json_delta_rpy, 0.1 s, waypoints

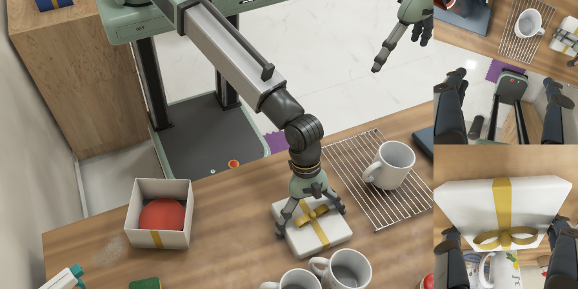R 769 11 21, 34 4 -94, 0 100 4, 126, tips 0 -82 142, 12 79 144, -12 77 145. L 597 279 300, 0 0 -100, 27 -96 0, 126, tips 0 75 145, 12 -74 147, -12 -74 147. Camera 1085 -315 838, -59 19 -79, 36 93 -4

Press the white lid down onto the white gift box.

{"right": {"position": {"x": 0.1, "y": -0.2, "z": -0.7}, "rotation": {"roll": -0.3, "pitch": 0.2, "yaw": -0.5}, "thumb": {"thumb_x": 0.0, "thumb_y": 14.2, "thumb_z": 5.6}, "index": {"index_x": 0.0, "index_y": -8.9, "index_z": 3.4}, "middle": {"middle_x": 0.0, "middle_y": -9.0, "middle_z": 3.4}}, "left": {"position": {"x": 0.2, "y": -0.1, "z": -0.1}}}
